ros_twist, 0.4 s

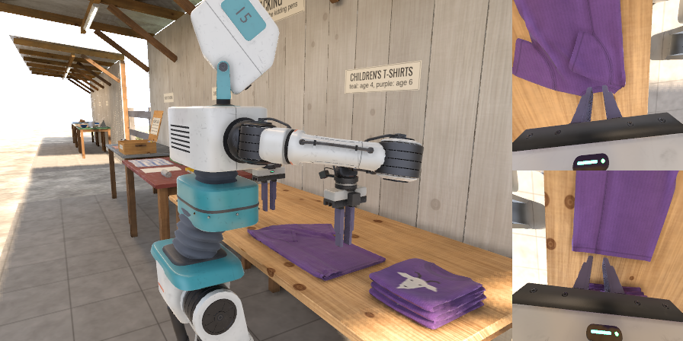R 362 -216 108, 0 0 -100, 100 0 0, 24. L 362 211 107, 1 0 -100, -100 -1 -1, 24. Base. Camera -371 -959 506, 49 85 -18, 87 -50 0

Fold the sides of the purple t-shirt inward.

right_twist: {linear: {x: 0.074, y: 0.001, z: -0.002}, angular: {x: 0.00, y: 0.00, z: 0.00}}
right_gripper: {position: 0.040}
left_twist: {linear: {x: 0.102, y: -0.028, z: -0.002}, angular: {x: -0.02, y: 0.00, z: 0.00}}
left_gripper: {position: 0.040}
cmd_vel: {linear: {x: 0.000, y: 0.000}, angular: {z: 0.000}}
